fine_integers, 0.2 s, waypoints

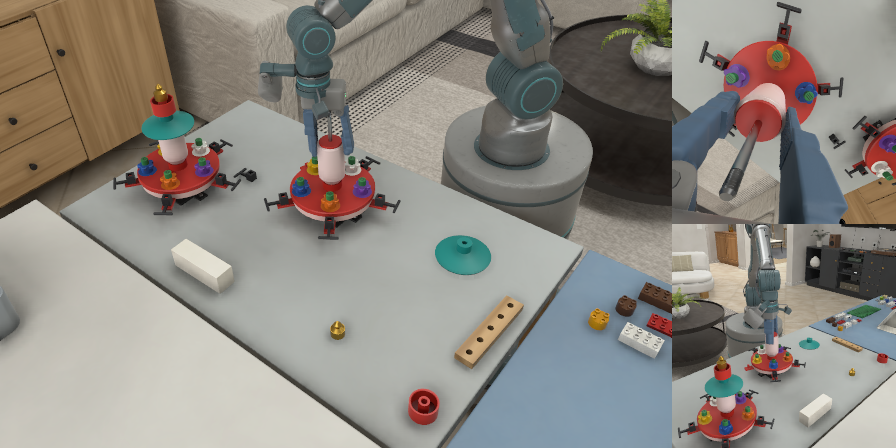R 448 -248 909, 0 0 -100, 55 -84 0, 54. Base. Camera 1216 465 1640, -56 -49 -67, -64 77 -3
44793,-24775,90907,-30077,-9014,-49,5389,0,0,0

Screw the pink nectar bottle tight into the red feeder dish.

44946,-24578,90814,-29796,-9881,-25,4424,40,45,1
